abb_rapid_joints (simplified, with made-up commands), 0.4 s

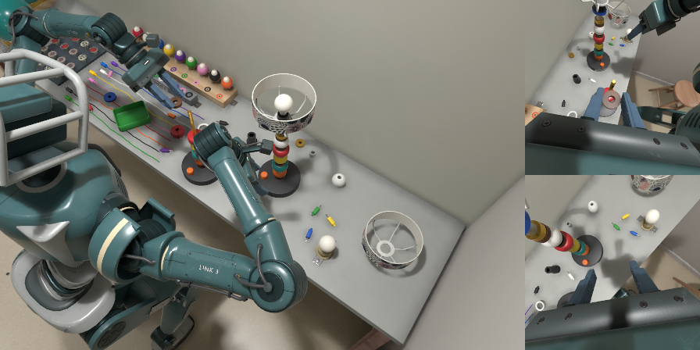R joints 138 71 -108 137 -85 103 98, 344 -311 211, 35 -27 -90, -61 -79 0, 60. L joints 110 37 -78 114 -64 60 -1, 370 -28 290, 9 -70 -71, -99 -13 0, 31. Torso joints 246. Base. Camera -42 -616 1026, 42 32 -85, 60 -80 -1
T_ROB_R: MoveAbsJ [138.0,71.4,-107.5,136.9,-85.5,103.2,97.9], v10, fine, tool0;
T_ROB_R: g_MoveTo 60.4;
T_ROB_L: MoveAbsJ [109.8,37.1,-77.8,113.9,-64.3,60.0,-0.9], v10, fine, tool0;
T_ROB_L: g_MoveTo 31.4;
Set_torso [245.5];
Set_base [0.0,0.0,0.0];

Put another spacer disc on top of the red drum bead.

T_ROB_R: MoveAbsJ [130.0,88.2,-112.3,135.0,-110.4,88.7,68.0], v300, fine, tool0;
T_ROB_L: MoveAbsJ [110.4,36.0,-77.5,112.8,-64.1,60.2,-0.7], v30, fine, tool0;
T_ROB_L: g_MoveTo 25.0;
